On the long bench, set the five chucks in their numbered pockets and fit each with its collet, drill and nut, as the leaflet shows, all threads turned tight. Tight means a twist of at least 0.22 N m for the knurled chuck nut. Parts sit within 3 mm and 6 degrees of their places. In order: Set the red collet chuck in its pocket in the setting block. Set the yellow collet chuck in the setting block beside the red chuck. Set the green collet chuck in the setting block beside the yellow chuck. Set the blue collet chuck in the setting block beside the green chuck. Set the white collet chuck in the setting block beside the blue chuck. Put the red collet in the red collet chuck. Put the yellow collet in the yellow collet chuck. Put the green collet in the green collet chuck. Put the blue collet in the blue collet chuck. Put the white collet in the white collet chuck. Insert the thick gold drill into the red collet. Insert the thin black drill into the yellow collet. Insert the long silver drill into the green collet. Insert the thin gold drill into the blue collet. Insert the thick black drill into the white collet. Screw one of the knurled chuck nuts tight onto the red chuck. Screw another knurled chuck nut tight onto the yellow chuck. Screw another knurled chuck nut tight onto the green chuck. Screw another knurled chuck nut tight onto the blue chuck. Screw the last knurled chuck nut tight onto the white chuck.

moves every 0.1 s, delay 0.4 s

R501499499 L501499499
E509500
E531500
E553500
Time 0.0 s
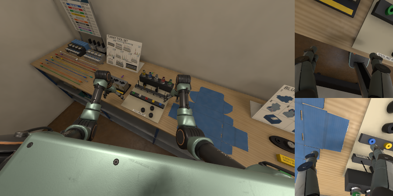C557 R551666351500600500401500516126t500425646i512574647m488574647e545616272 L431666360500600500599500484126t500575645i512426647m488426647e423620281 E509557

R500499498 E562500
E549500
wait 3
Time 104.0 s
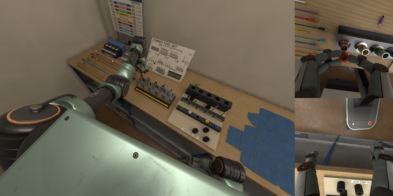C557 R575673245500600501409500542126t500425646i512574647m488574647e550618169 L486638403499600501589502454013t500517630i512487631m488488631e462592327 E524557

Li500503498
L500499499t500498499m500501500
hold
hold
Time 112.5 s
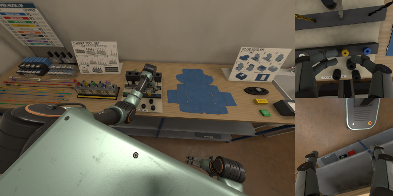C557 R575673245500600501409500542126t500425646i512574647m488574647e550618169 L503668374500600500598500480028t500524630i512478631m488478631e469615302 E524557

hold
hold
hold
hold
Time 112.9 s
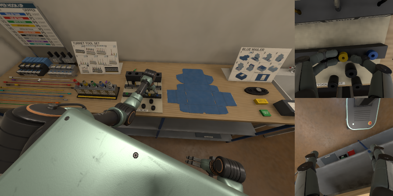C557 R575673245500600501409500542126t500425646i512574647m488574647e550618169 L503676373500600500598500481028t500524630i512478631m488478631e468616301 E524557

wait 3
Lt500495500i500504500m500504500
Li500505500m500505500
Lt500495500i500505500m500505500
Lt500497500i500505500m500505500
Lt500497500i500505500m500505500
Lt500497500i500505500m500505500
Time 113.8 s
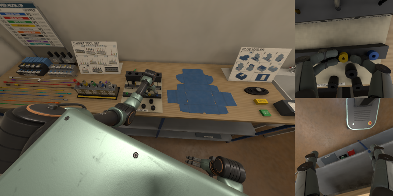C557 R575673245500600501409500542126t500425646i512574647m488574647e550618169 L503676373501600500598500480024t500521630i512480631m488480631e468616301 E524557

Lt500502500i500499500m500505500
Lt500500499i500501499m500501499
Lt500497497i500502498m500502498
Lt500498498i500502499m500500498
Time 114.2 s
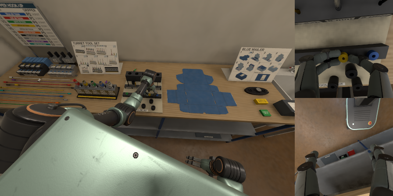C557 R575673245500600501409500542126t500425646i512574647m488574647e550618169 L503676373501600500598500480014t500517630i512486631m488486631e468616301 E524557

L500498499t500498499i500502499m500501499
L500492499t500498500i500503500m500502500
L500487499
L500485499i500503499m500502499
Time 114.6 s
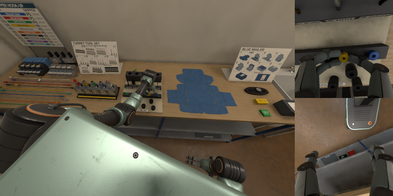C557 R575673245500600501409500542126t500425646i512574647m488574647e550618169 L503676373500600500598500480013t500517629i512486630m488488630e468616301 E524557

L500486499
L498490499
L497494500
L493495501m500502499
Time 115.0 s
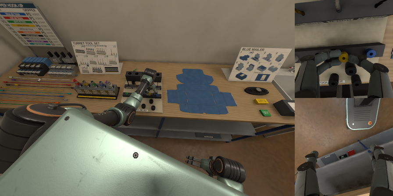C557 R575673245500600501409500542126t500425646i512574647m488574647e550618169 L503673373501600500598499481013t500517629i512486631m488488631e468616301 E524557

L489494502
L478490503
L467485505500501500500t500497499
L456481507
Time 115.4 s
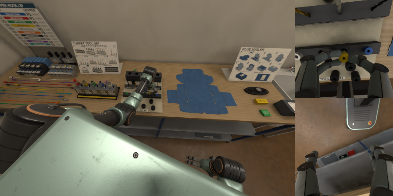C557 R575673245500600501409500542126t500425646i512574647m488574647e550618169 L503670373501600500598499480013t500517629i512487631m488488630e468616301 E524557

L450479509i500503498
L448478509499501500500
L448478509
L449478509500501500500
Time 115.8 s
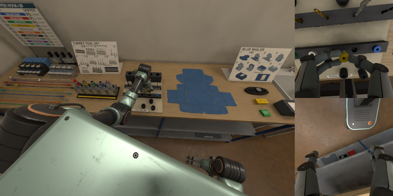C557 R575673245500600501409500542126t500425646i512574647m488574647e550618169 L492665375500600500598500480013t500517629i512487631m488488631e462617302 E524557

L450478509
L449477509500501501500
L449478508
L448478509500501500500
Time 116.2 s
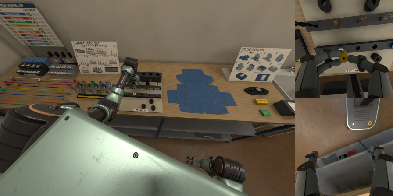C557 R575673245500600501409500542126t500425646i512574647m488574647e551618169 L471656379501600500598499479012t500517629i512487631m488488631e446616306 E524557

L450478508500501500500
L451478508500501500500
L454479508500501500500
L459481507500501500500
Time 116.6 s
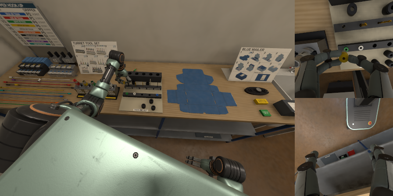C557 R575673245500600501409500542126t500425646i512574647m488574647e551618169 L450647383500600500597500477012t500517629i512487631m488488631e428611310 E524557

L469485505
L479489503
L488493501
L494496500
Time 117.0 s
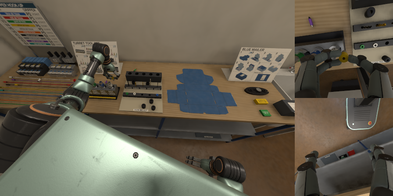C557 R575673245500600501409500542126t500425646i512574647m488574647e551618169 L430639387500600500597500476012t500517629i512487631m488488631e412601312 E524557

hold
hold
hold
hold
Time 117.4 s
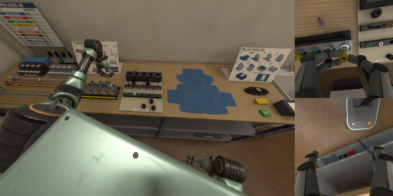C557 R575673245500600501409500542126t500425646i512574647m488574647e551618169 L421635389500600500597500476012t500517629i512487631m488488631e406596313 E524557

hold
L502498498
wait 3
B501504504
B504516517
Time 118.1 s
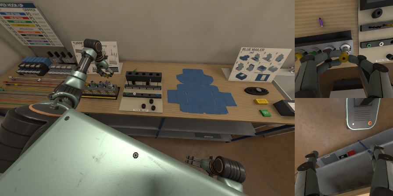C557 R575673245500600501409500542126t500425646i512574647m488574647e551618169 L421635389500600500597500476012t500517629i512487631m488488631e406596313 E524557

B508532534
B510544547
B511548551
B510543546
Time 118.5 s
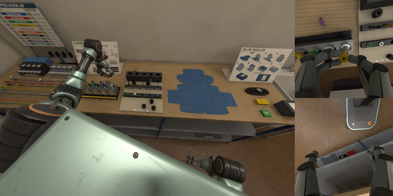C557 R575673246500600501409500542126t500425646i512574647m488574647e550618169 L421635389500600500597500476012t500517629i512487631m488488631e406596314 E524557

B507531533
B503513515
hold
hold
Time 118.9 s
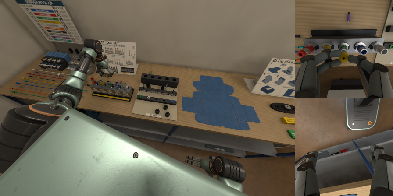C557 R575673245500600501409500542126t500425646i512574647m488574647e552618166 L421636389500600499597500476012t500517629i512487631m488488631e410596312 E524557

hold
hold
hold
hold
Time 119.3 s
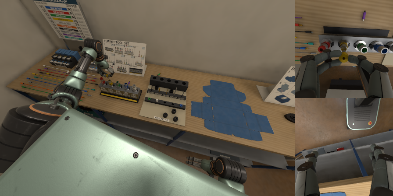C557 R576673245501600501409500542126t500425646i512574647m488574647e553618168 L423635388500600500597500476012t500517629i512487631m488488631e406596313 E524557

L500498498i500504498m500502500
hold
hold
hold
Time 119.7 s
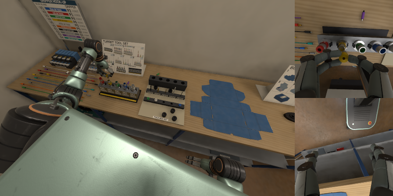C557 R576673245500600501409500542126t500425646i512574647m488574647e552618169 L422636389500600500597500476012t500517629i512487631m488488631e407596313 E524557

L498504499501500501500
L497509499
L497512497501500502500
L498511496501500502500
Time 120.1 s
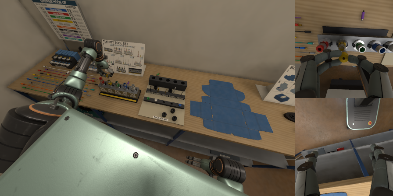C557 R575673246500600501409500542126t500425646i512574647m488574647e551618170 L421635389500600500597500476012t500517629i512487631m488488631e405596314 E524557

L500508497502500502500
L500505498
hold
hold
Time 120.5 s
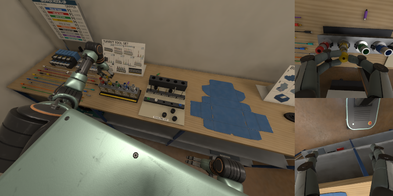C557 R576673245500600501409500542126t500425646i512574647m488574647e551618169 L421639388498600501597502476012t500517629i512487631m488488631e406597312 E524557

L501499499
hold
hold
hold
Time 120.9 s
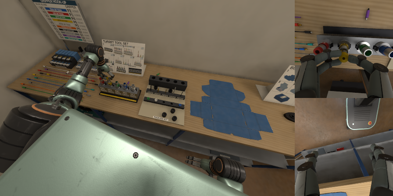C557 R575673245500600501409500542126t500425646i512574647m488574647e551618169 L420642388497600502597504476012t500517629i512487631m488488631e405598311 E524557

hold
hold
hold
L499498499
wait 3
L499499499499500500500
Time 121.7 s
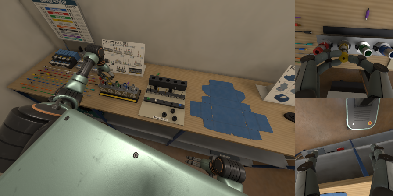C557 R575673245500600501409500542126t500425646i512574647m488574647e551618169 L421642388497600502597504476012t500517629i512487631m488488631e406598311 E524557

L499500499
L500502499
L500504499
L500505498
L500504498
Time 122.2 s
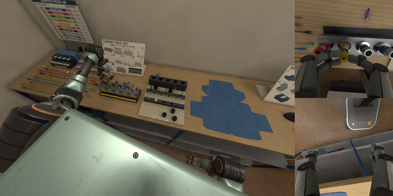C557 R575673245500600501409500542126t500425646i512574647m488574647e551618169 L420642389497600502597503476012t500517629i512487631m488488631e406598311 E524557

hold
hold
hold
hold
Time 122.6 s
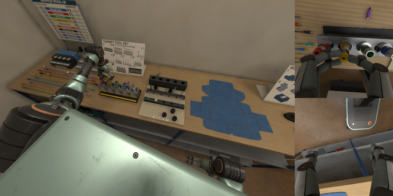C557 R575673245500600501409500542126t500425646i512574647m488574647e551618169 L420644389497600501597503476012t500517629i512487631m488488631e406599311 E524557

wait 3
L500502499
L500504499
L501506498
L500505498
L500503498
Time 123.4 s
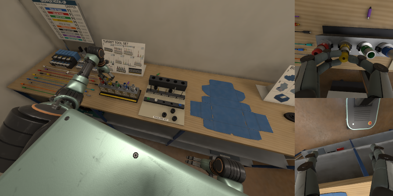C557 R575673245500600501409500542126t500425646i512574647m488574647e551618169 L420644389497600501597503476012t500517629i512487631m488488631e406599311 E524557

Lt500498500i500503498m500502499
Lt500499500m500501499
hold
hold
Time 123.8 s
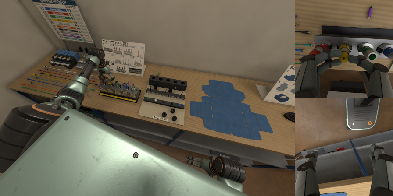C557 R575673245500600501409500542126t500425646i512574647m488574647e551618169 L420647389497600501597503476012t500517629i512487630m488488631e407600310 E524557

Li500501499
Lt500499500i500500501m500500501
Lt500502500i500498500m500498500
Lt500503500i500497500m500497500
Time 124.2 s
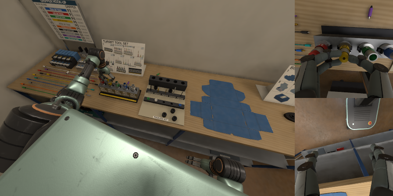C557 R575673245500600501409500542126t500425646i512574647m488574647e551618169 L420647389497600501597503476012t500517630i512487630m488488631e407600310 E524557

Lt500505500i500496500m500496500
Lt500508502i500492500m500491500
Lt500504500i500494500
Lt500501499
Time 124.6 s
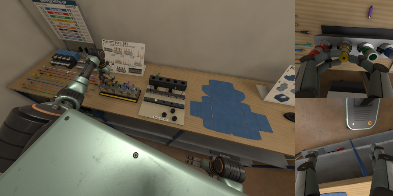C557 R575673245500600501409500542126t500425646i512574647m488574647e551618169 L420647388497600501597503476014t500518630i512486631m488487631e407600310 E524557

hold
hold
L500495499t500499500
L500489499
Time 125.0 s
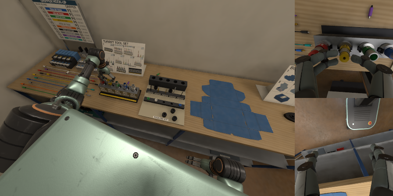C557 R575673245500600501409500542126t500425646i512574647m488574647e551618169 L420647388497600501597503476028t500524630i512479631m488479631e407600310 E524557

L500486494
L500487485
L501492475
L506498469
L517504468
